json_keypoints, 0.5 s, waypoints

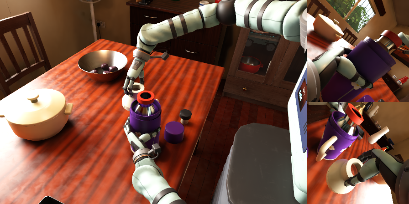R 541 -220 171, 1 0 -100, 22 98 0, 59, tips 13 -3 105, 18 69 105, 3 69 106. L 447 -105 128, -3 -100 3, -100 3 0, 81, tips 13 12 102, 18 -98 99, 4 -98 102. Base. Camera 227 407 674, 28 -73 -63, -92 -38 4
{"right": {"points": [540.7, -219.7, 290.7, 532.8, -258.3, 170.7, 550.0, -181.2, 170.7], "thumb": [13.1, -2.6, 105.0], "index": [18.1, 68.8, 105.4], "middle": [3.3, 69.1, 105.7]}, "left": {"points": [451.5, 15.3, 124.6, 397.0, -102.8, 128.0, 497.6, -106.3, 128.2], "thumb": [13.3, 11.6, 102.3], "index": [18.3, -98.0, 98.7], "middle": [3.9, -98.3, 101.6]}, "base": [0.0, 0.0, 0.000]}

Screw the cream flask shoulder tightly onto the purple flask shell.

{"right": {"points": [513.4, -188.3, 429.0, 525.7, -218.0, 309.1, 501.6, -158.8, 309.0], "thumb": [13.9, 28.5, 104.5], "index": [16.9, 48.4, 101.5], "middle": [3.2, 56.9, 102.7]}, "left": {"points": [451.4, 15.5, 124.1, 397.0, -102.6, 127.6, 497.5, -106.1, 127.6], "thumb": [12.3, -31.6, 102.0], "index": [17.5, -75.4, 104.1], "middle": [3.9, -78.3, 104.6]}, "base": [-0.1, 0.0, 0.000]}
